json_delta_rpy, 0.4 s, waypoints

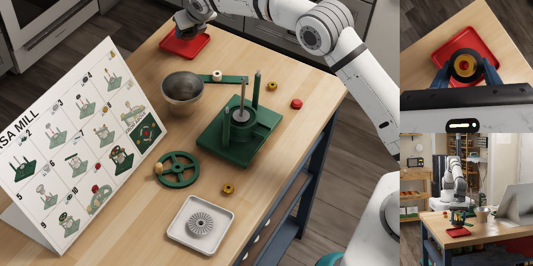R 832 -235 60, 42 -26 -87, -52 -85 0, 53. Base. Camera 142 834 1116, 33 -55 -77, -86 -52 0

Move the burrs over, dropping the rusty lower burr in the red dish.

{"arm": {"position": {"x": 10.7, "y": -1.1, "z": -29.0}, "rotation": {"roll": -0.1, "pitch": -0.2, "yaw": 0.0}, "grip": 0.37}}
